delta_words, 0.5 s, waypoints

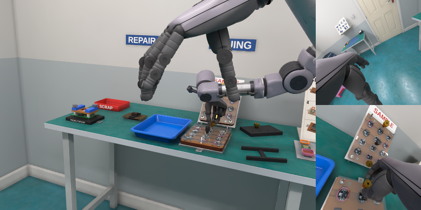R 254 364 1133, 0 100 0, 68 1 74, 25, tips 14 28 124, 22 69 125, 5 67 124, -12 43 56, -28 40 51. L 49 73 363, 0 100 0, 100 0 -7, 96, tips 15 12 123, 26 -105 124, 5 -106 125, -16 -106 122, -40 -102 103. Base. Camera 421, 1 25 97, 100 -4 0

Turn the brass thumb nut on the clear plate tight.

R right 2 near 2 ccw 62 open 7t501495500i500502500m500503500r500497509l500498508 L right 0 B500500500
